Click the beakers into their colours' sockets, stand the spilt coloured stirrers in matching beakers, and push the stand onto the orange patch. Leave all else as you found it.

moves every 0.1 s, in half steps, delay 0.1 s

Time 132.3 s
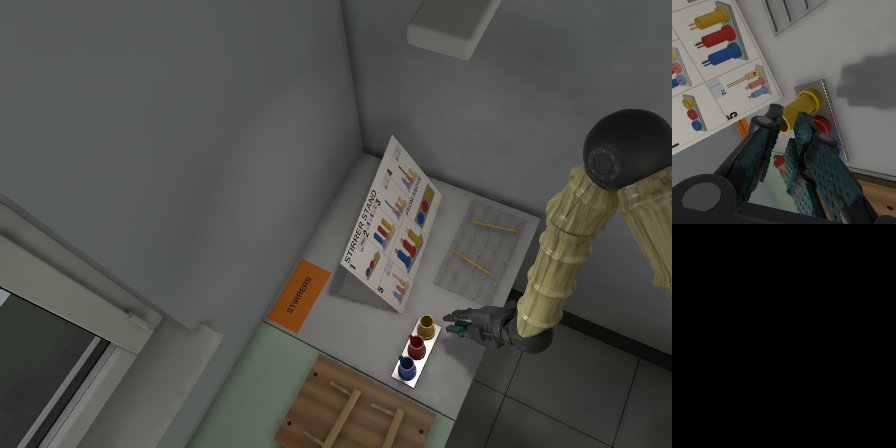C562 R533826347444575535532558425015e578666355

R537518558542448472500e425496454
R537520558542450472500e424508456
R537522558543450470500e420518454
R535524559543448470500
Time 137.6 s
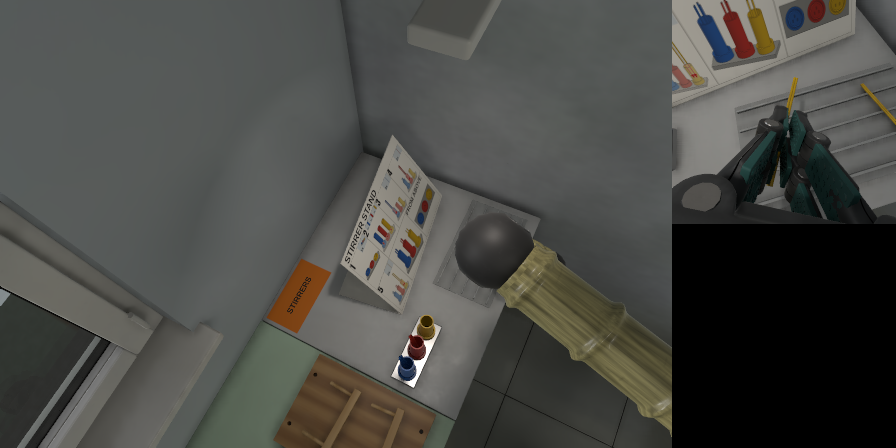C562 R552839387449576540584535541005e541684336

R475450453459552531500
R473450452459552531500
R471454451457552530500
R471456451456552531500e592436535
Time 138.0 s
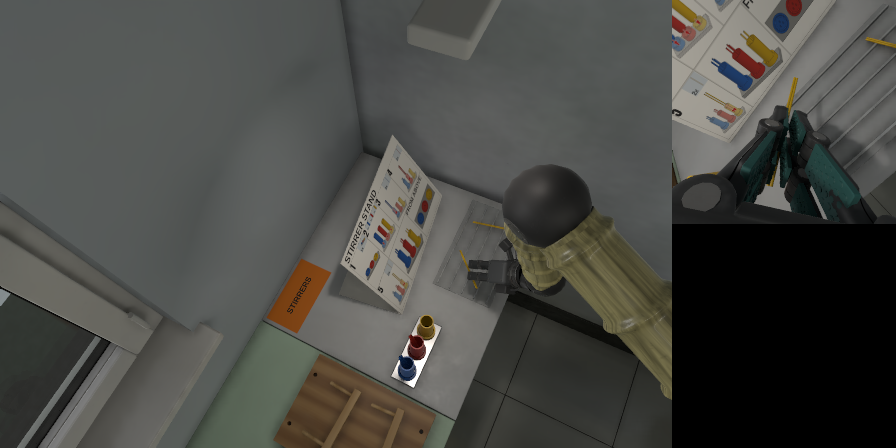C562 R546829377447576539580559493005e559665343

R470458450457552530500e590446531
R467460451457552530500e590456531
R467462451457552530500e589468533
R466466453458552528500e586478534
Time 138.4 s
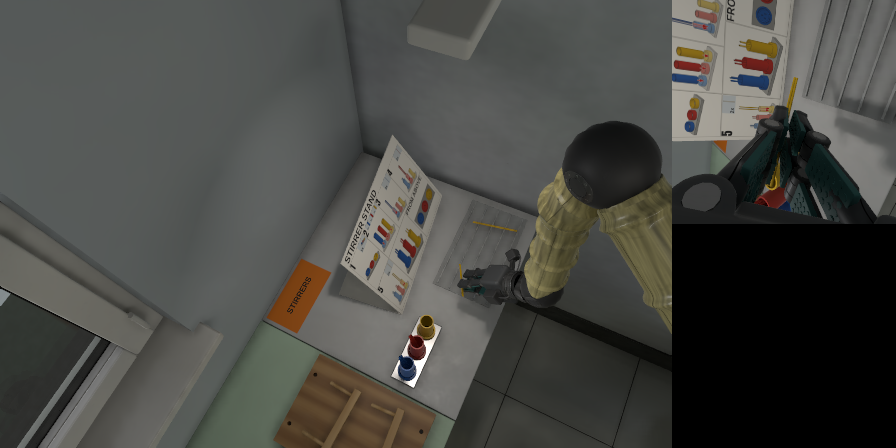C562 R540821368446575537558565451005e572657347

R465468455458552528500e582488534
R464472456457552530500e575498533
R462476455456552529500e570510534
R459480458457552527500
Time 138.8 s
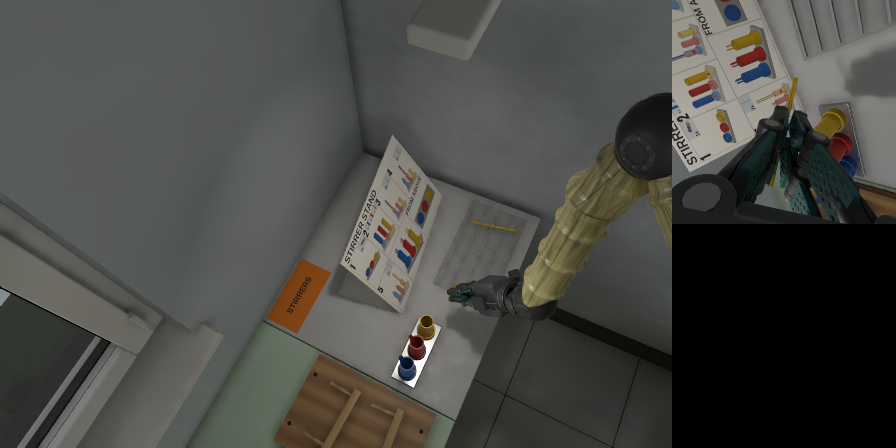C562 R532813357444575535512550414005e592654355

R459486463457550527500
R457494466457550527500
R459502474460546524500e541552537
R462508482467538521500e528550533
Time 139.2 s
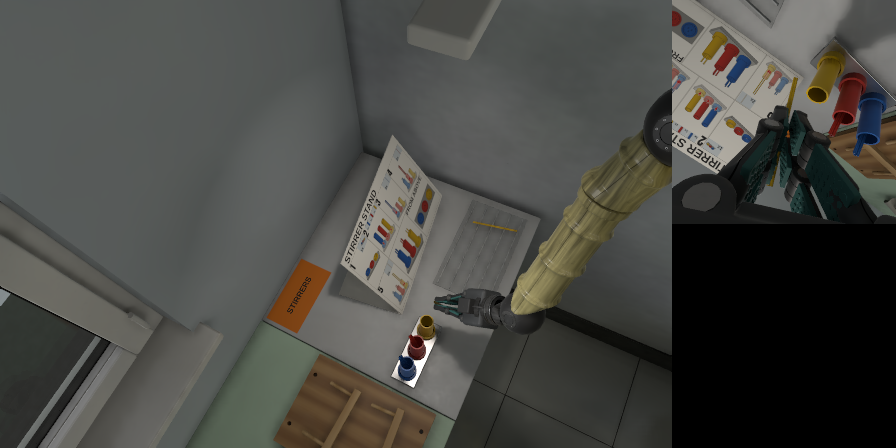C562 R523811349442575533470518406005e602662363

R472510490476526515500e521544525
R482510495485516508500e514532516
Re509518509
R498500499499502502500
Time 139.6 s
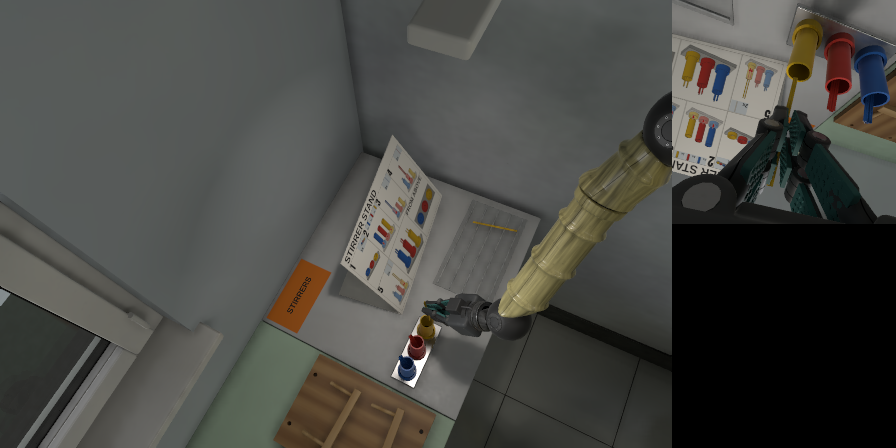C562 R518813347441574532453501412005e605669366

hold
hold
R496510498
R494524499498500499500
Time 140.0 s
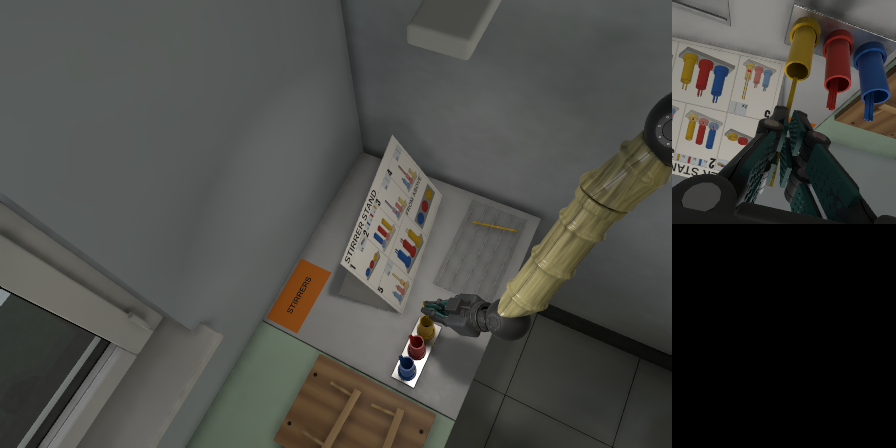C562 R517813347441574532453500412005e605670367

R496544500e476534508
R501560498e476548512
R505566496e480560517
R506560497e487556516
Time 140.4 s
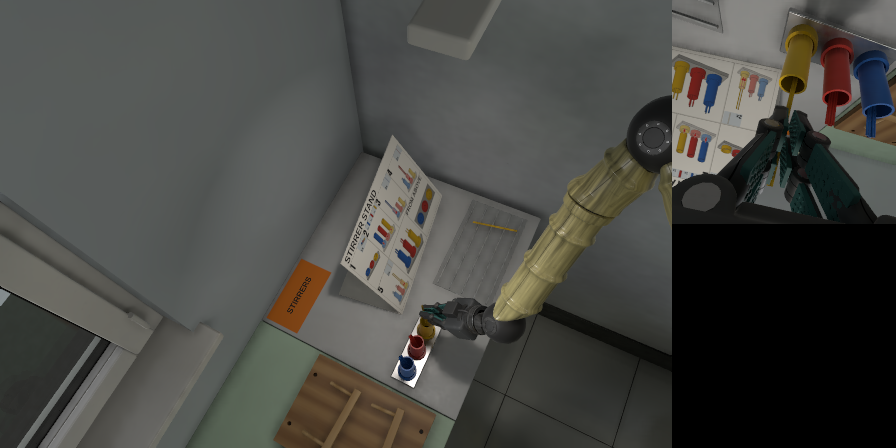C562 R517824347442575532452500412005e600680369

R506544497e492542511
R504530497e496530507
R501514498e498514504
Re499502502
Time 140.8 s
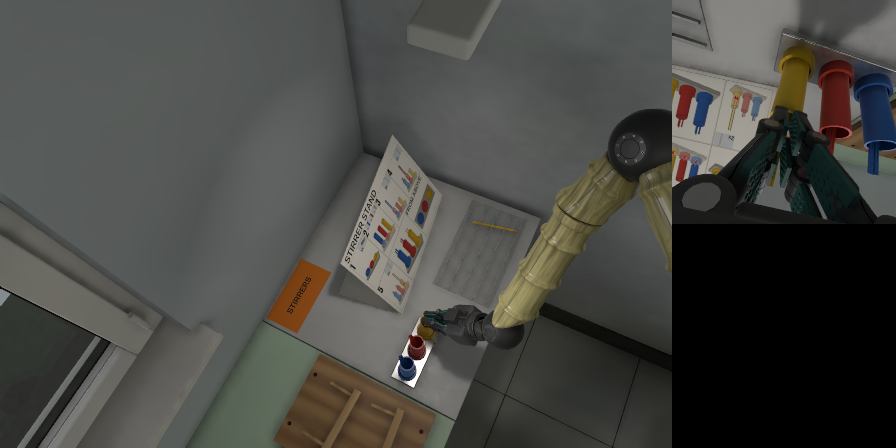C562 R518832347441575532452500412005e599686371

hold
hold
R501500498501500498510
R501500498501500498509
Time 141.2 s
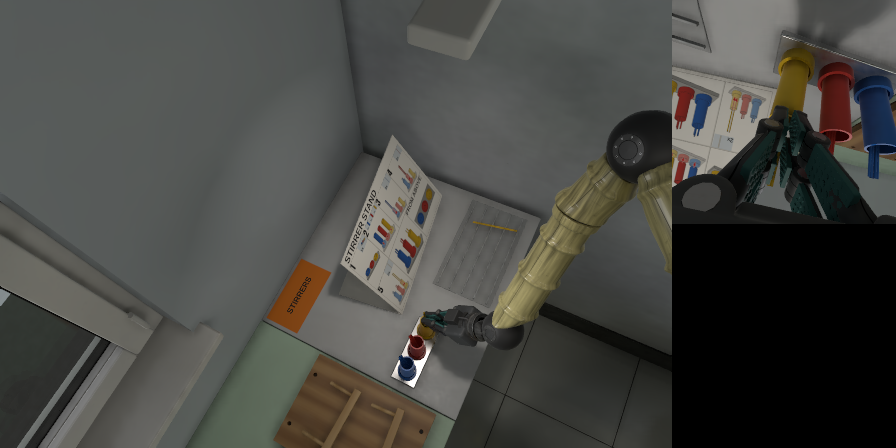C562 R518833347441575532452500412005e598687371

hold
hold
R501496498
R507488495
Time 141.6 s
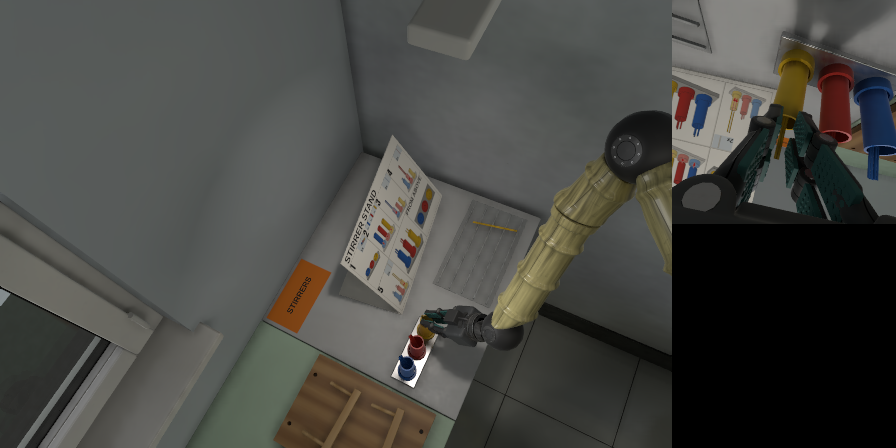C562 R518833347442575532453500412015e598686371

R515478490
R529460484500498500500
R542448481504494497500
R544458494518476491500
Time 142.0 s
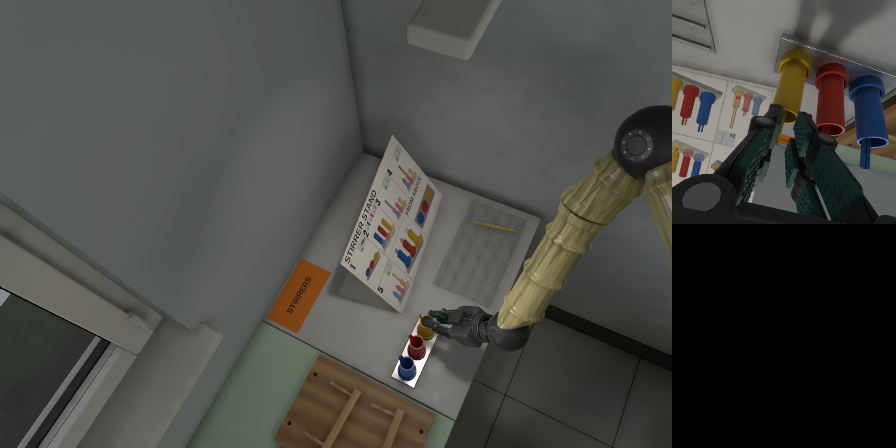C562 R523826344442575531454501411015e604680370

R540478514533458484500
R539494534541448478500e468442470
R542502545542444477500e465446468
R547506552542442477500
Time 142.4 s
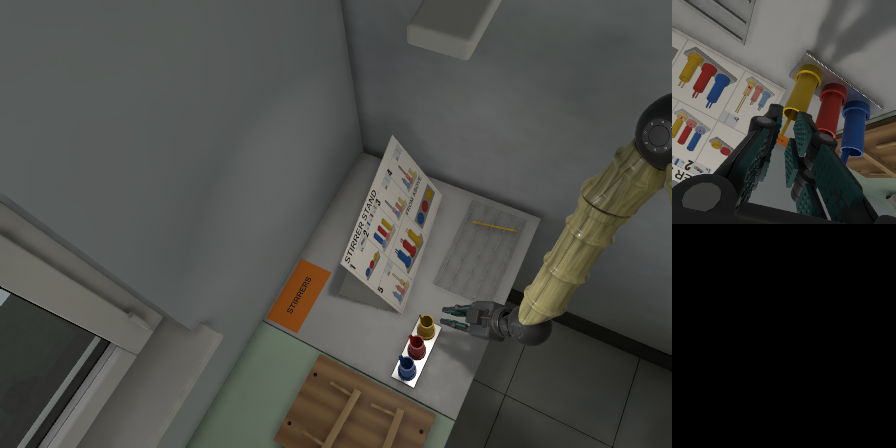C562 R532822348441575530485527405015e601668365

R552510556543444478500
R552510561543444478500e468476479
R551514563543444478500e463482481
R550516564543444478500e464492483
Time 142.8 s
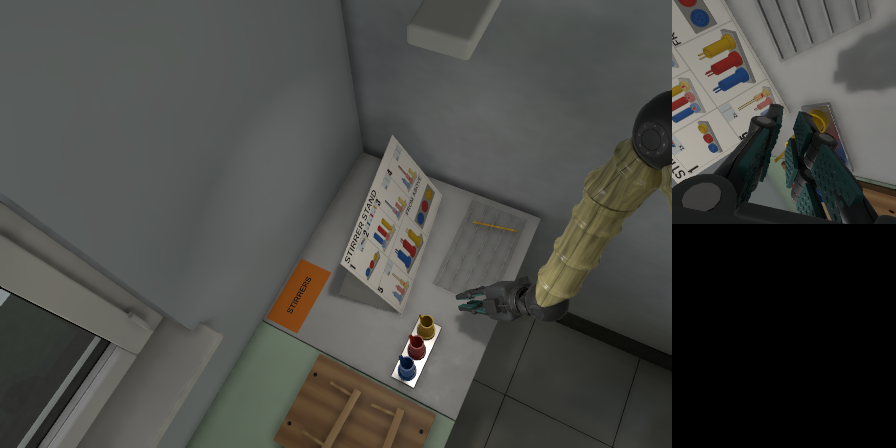C562 R542824359441575529525551418015e598664362

R552518565543444478500e462502487
R552518568542444479500e458508489
R550518569542446479500
R551520567542446479500
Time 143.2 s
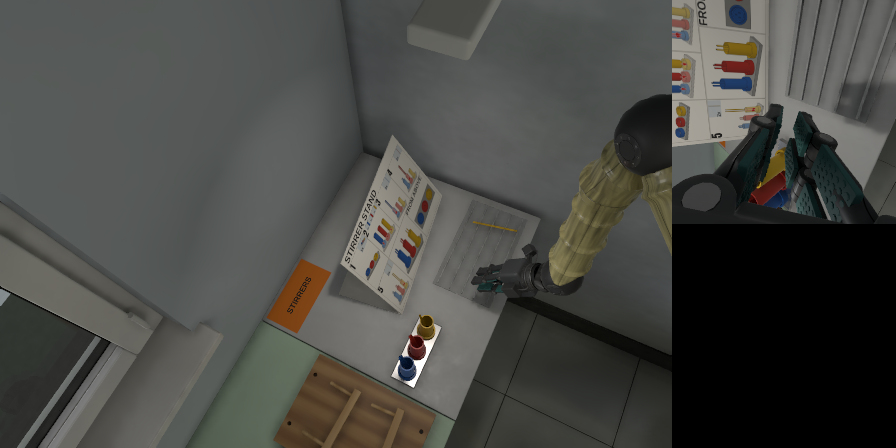C562 R553828373440576527562565456015e590664360

R550520569544444480500
R551522570544444480500e450540496
R550522569544444480500e450546496
R548524568544444480500e453556500
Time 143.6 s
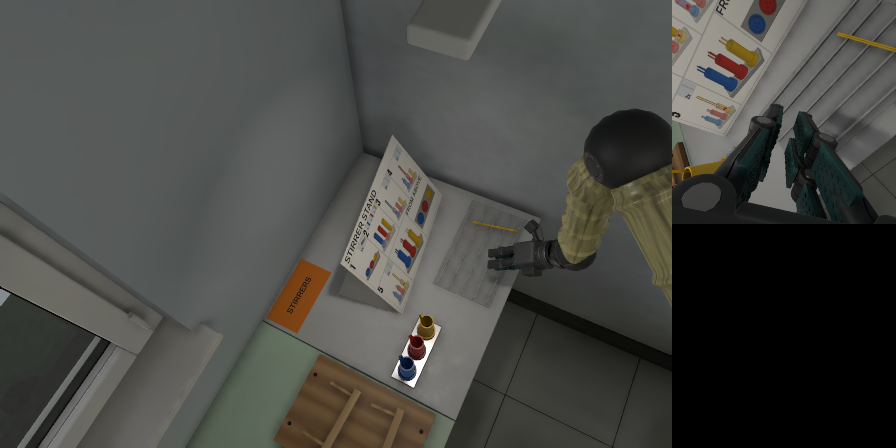C562 R565833390440576526580558513015e579673359

R546524567543444482500e458562503
R546524567542444481500
R546526567543444482500
R543528565543444482500
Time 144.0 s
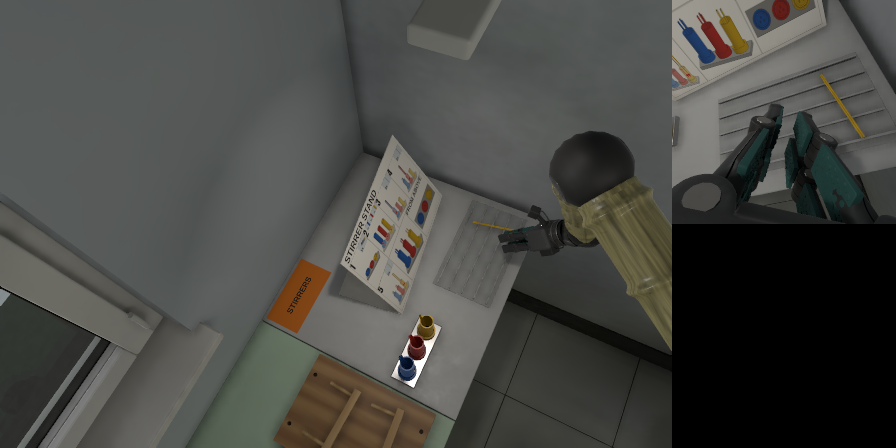C562 R575839405440576524570535562015e571687360

R538530561543446482500
R529528553540450485500
R523524542534458486500
R516518526525470491500
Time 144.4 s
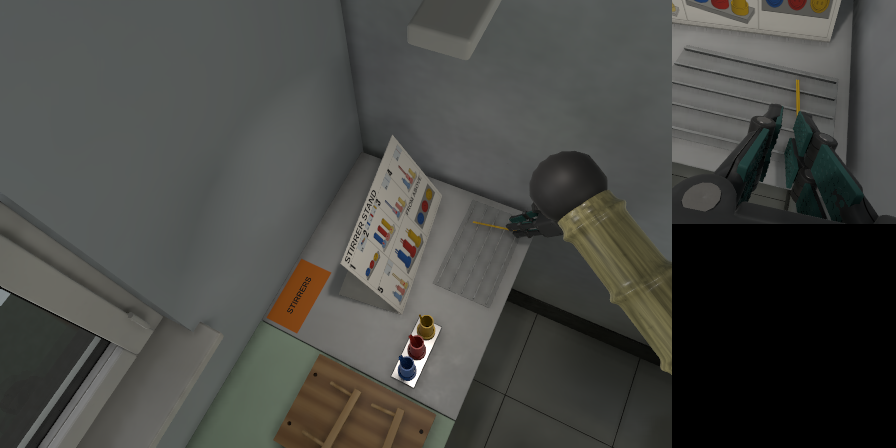C562 R582844417440577523545508589015e568698361

R508512515516482495500
hold
hold
hold
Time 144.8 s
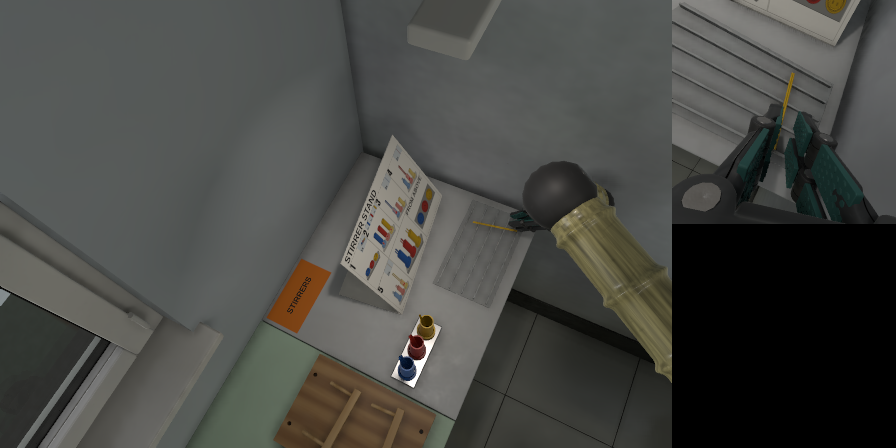C562 R584848421440576523530495595015e567704362

hold
R497504501
R492510503497504501500
R487520507495508502500
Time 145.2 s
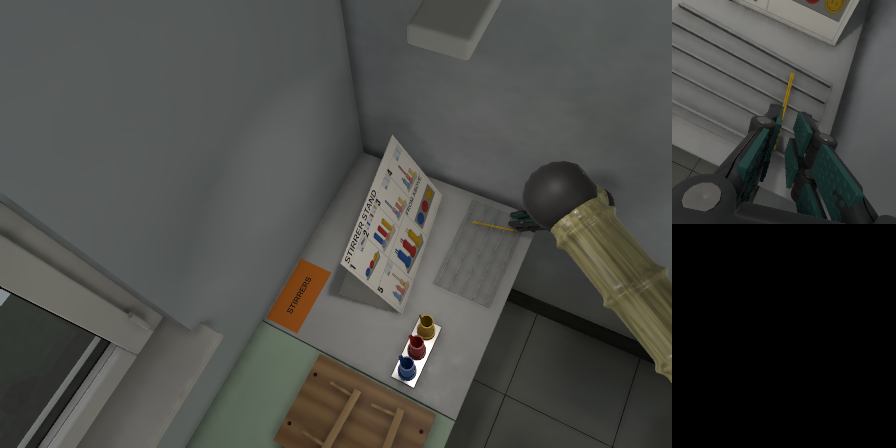C562 R584848421440576523531495595015e567705362

R482530509495510502500
R485534508495508502500
R491530504
R497522501
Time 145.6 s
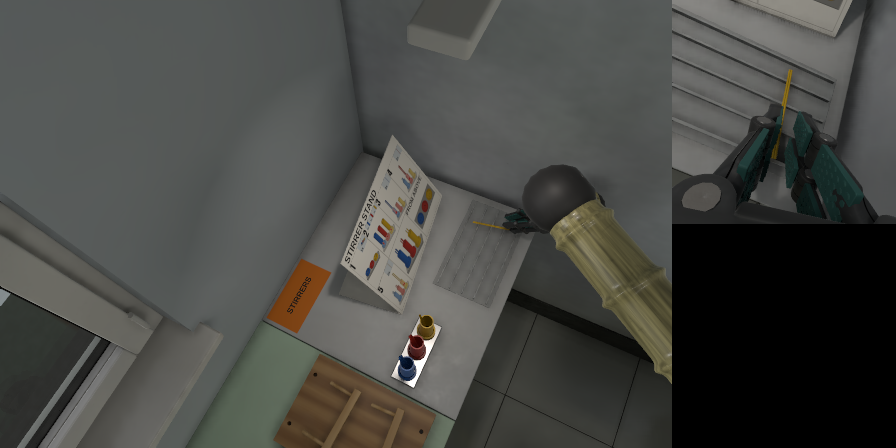C562 R580855423440577524536500593015e568710363

R498514499
hold
hold
hold
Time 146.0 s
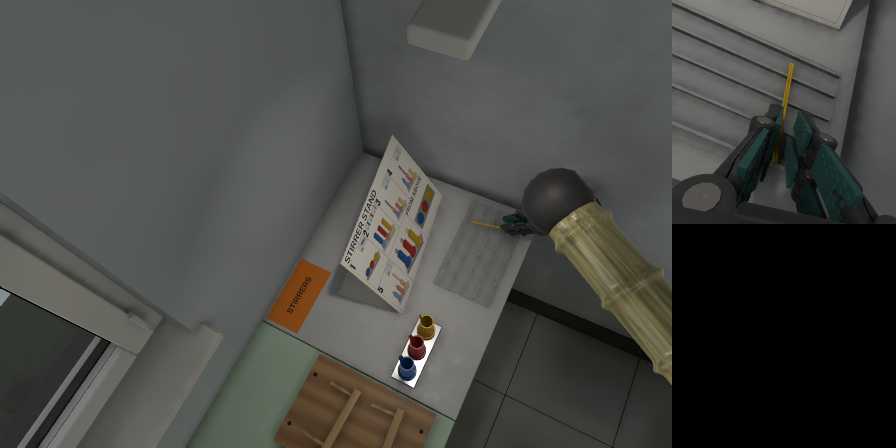C562 R580858423440576524536500593015e569712363

R501500498
hold
R501500498
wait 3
R501498498500502500485
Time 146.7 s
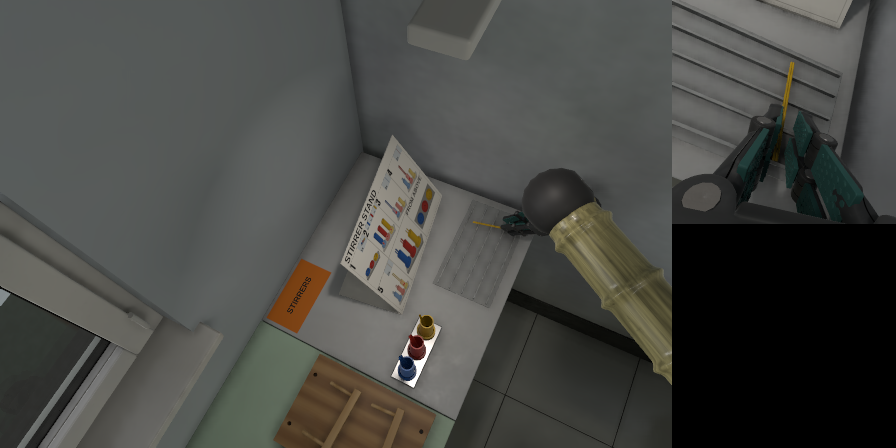C562 R580858423440577524536500593015e569712363

hold
R499498497500500500500
hold
R500496500
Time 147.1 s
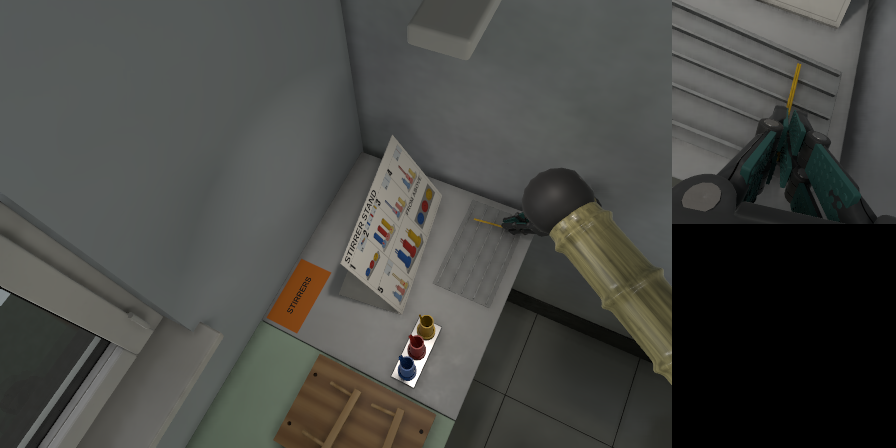C562 R580858423440577524537500593005e569712363

R500490500
R500480500
R499470497e492478494
R499468497e490480493
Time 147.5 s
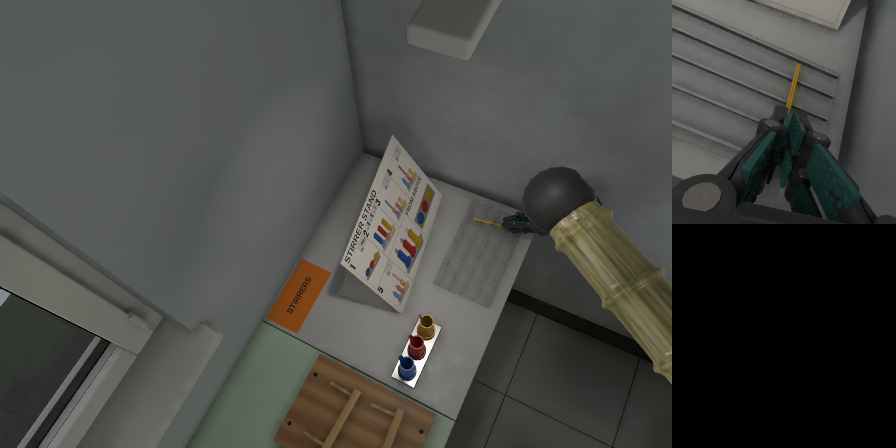C562 R581855423440577524537500593005e568709363

R498476499
R498486499
hold
hold
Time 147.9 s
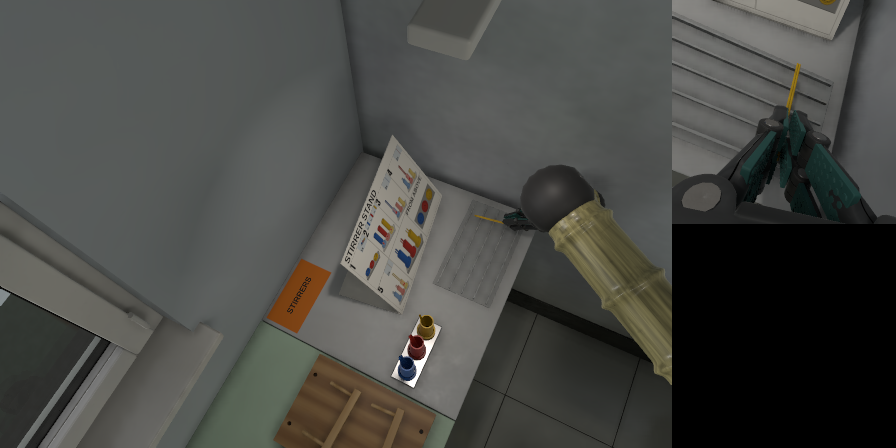C562 R580851423440577524537500593005e567707362

R500498500
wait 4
R498496499
hold
hold
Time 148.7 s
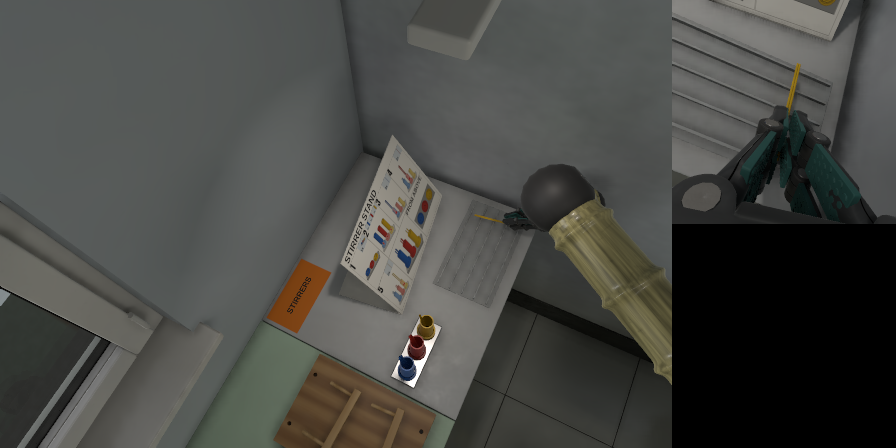C562 R580851423440577524537500593005e567707362

hold
R500494496496506503500
R497486489491514504500
R491474479480524508500
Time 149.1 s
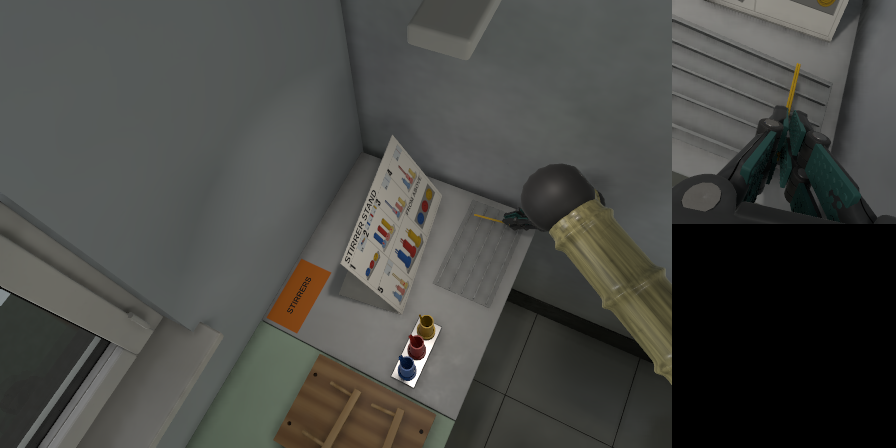C562 R580850423440576524540502592005e568704362

R485464468472536510500
R477454458466546514500
R469448448461552518500
R464448440458554519500
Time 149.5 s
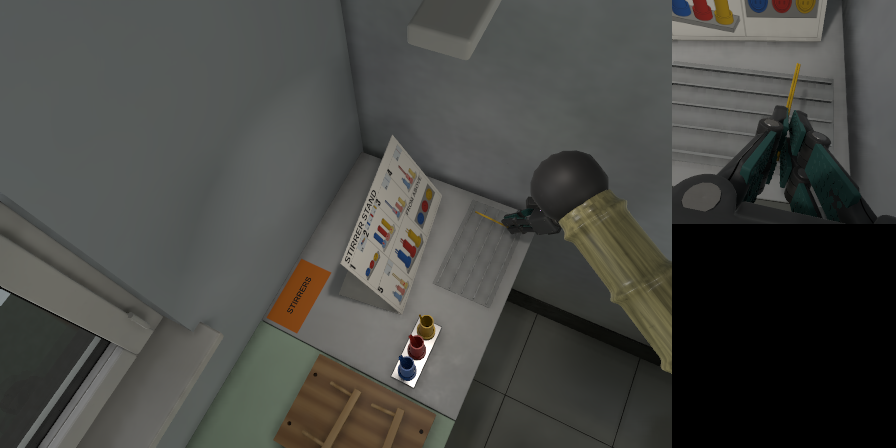C562 R576842416440576526563525574005e571689361

R461450437457556518500
R457450435457554518500
R456450434457554518500
R454452433458556521500
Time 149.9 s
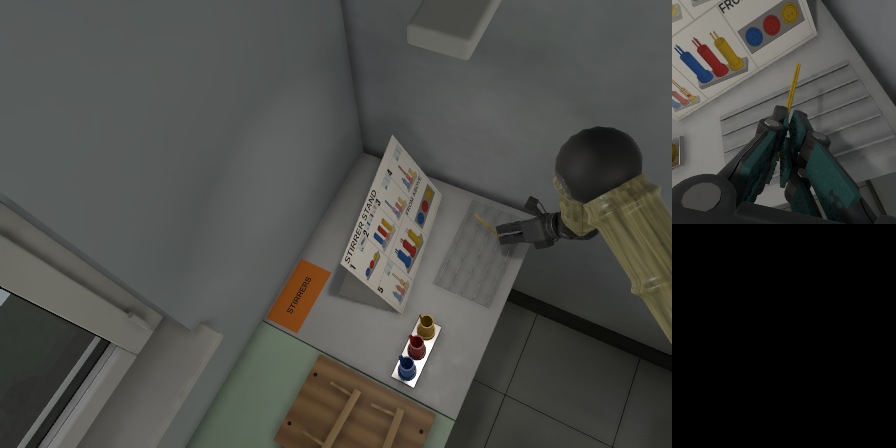C562 R569833404441576527579549537005e575676358

R452454432458556521500
R450456431458554521500
R449456430458554521500e543442487
R447458429458554521500
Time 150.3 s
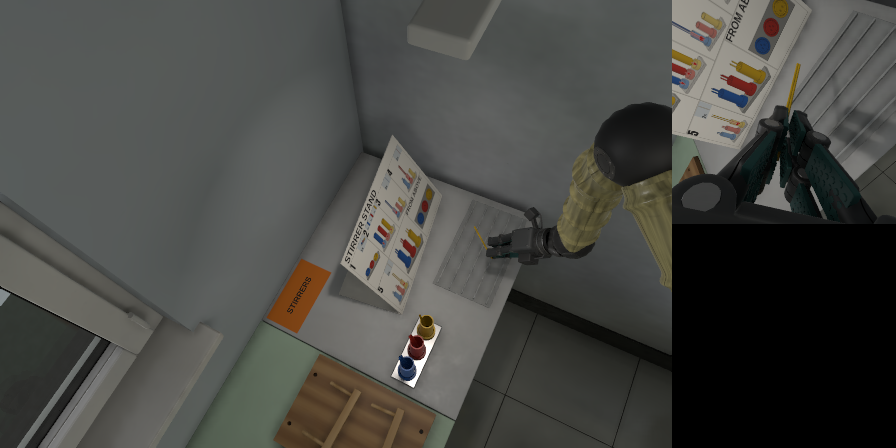C562 R559823390440575528575565486005e585660356

R444460430458554521500
R446462431458554521500
R445466433458554521500e530472495
R442468434459554522500e521480495
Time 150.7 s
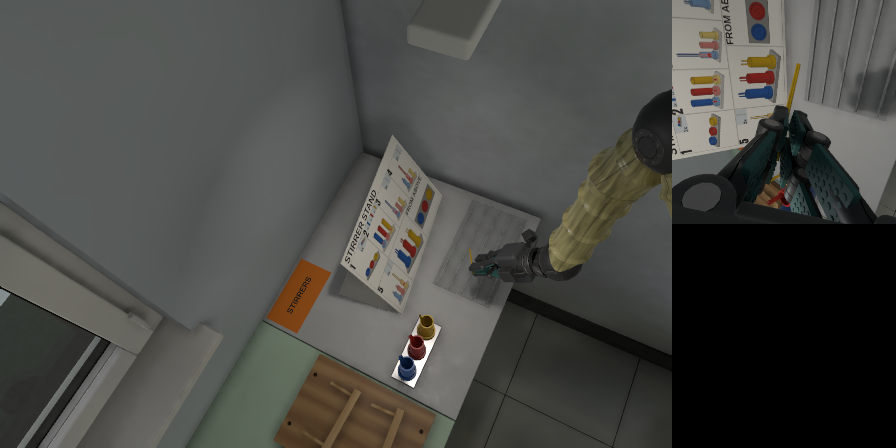C562 R546813373441575529544561434005e594650353

R440470434459554522500e519488499
R441476435458554521500e517496502
R441478440458554523500e512504506
R439486443458554523500e507514513
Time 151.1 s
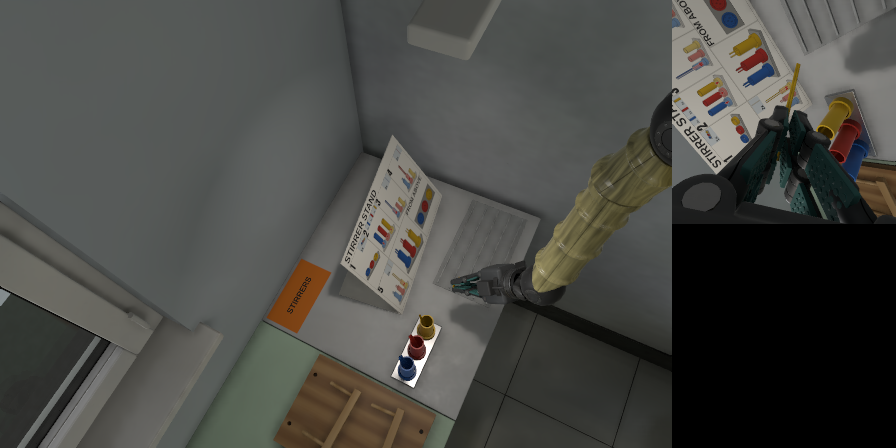C562 R533807359441575531503540408005e596648352

R438492450458552523500e504524518
R443500459464548522500e503534524
R451506468470540518500e502540526
R466508482477528513500
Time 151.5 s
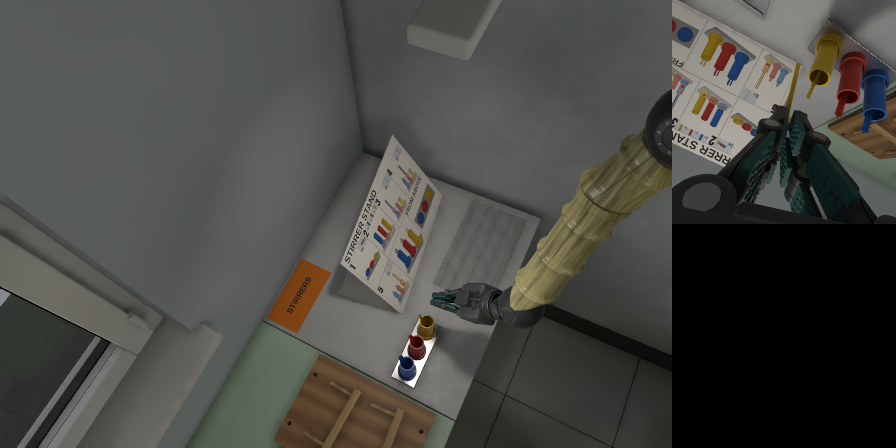C562 R520806349441574532463511408005e596654356

R480508492486516509500
R491504495494508503500
R497502496
hold
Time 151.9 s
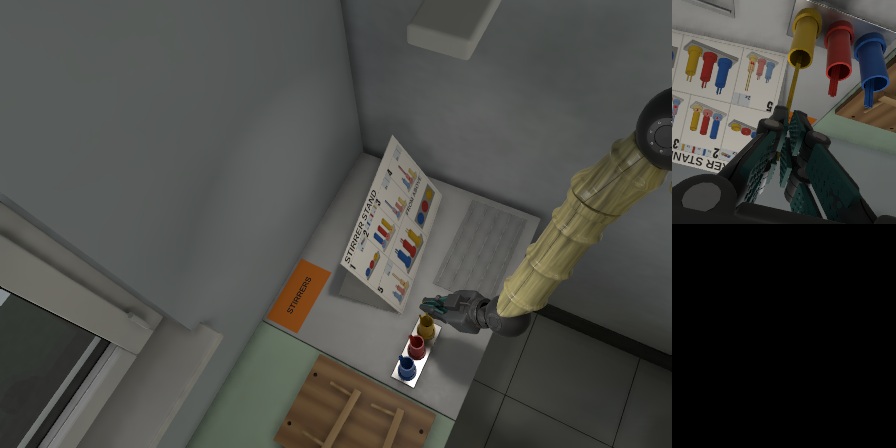C562 R517808348441574532452500412005e596657358

hold
R498508499
R494518499
R495534497
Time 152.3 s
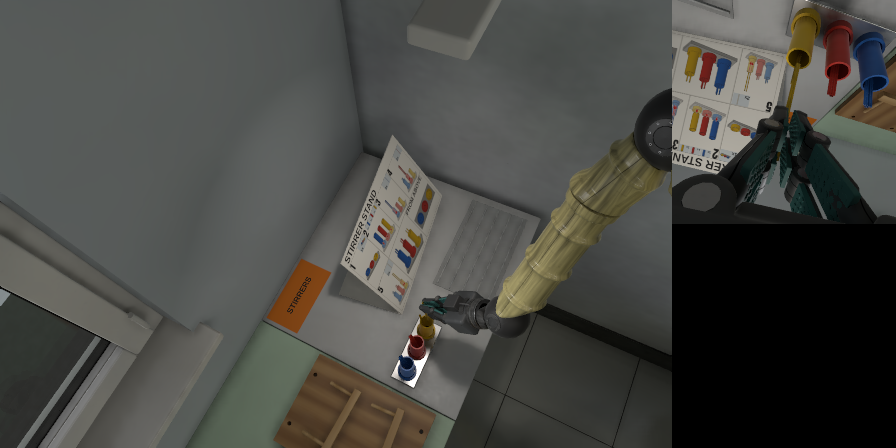C562 R516809347441574532452500412005e595659359

R497550496e481548519
R501564498e479562523
R504570497e481568524
R505564498e484564521
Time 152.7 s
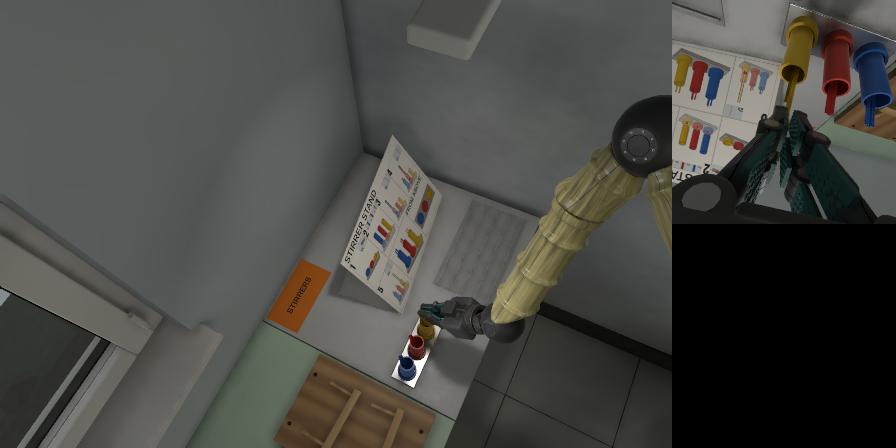C562 R516820347442575532452500412005e590671363

R504550497e487552516
R502534496e491536509
R504524497e495524506
Re498512504
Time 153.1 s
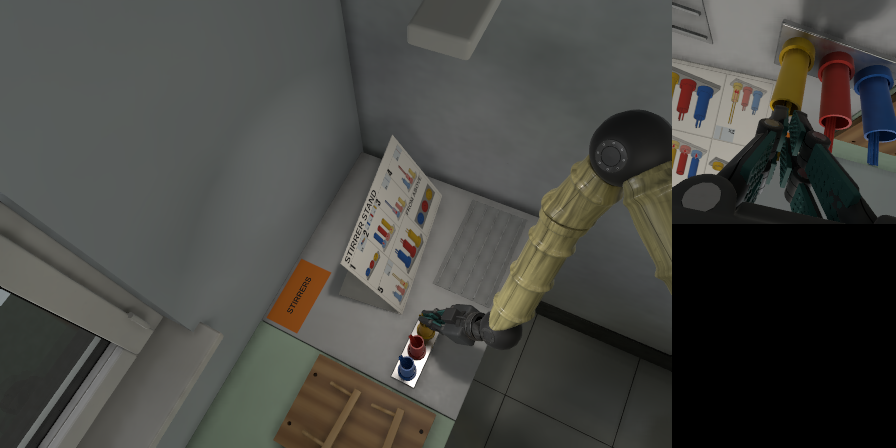C562 R516831347441574532452500412005e588680365

R501502498
hold
hold
R498500499500498500534
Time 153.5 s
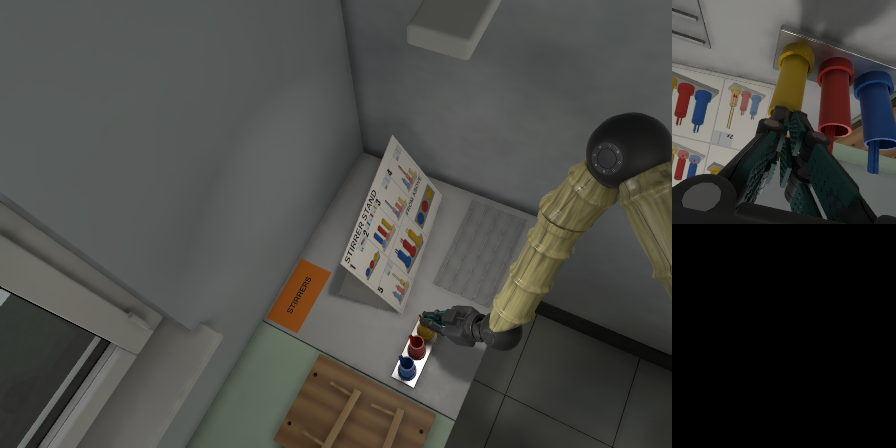C562 R517832347441574532452500412005e588680366

hold
R501500498500500500500
hold
R501498498
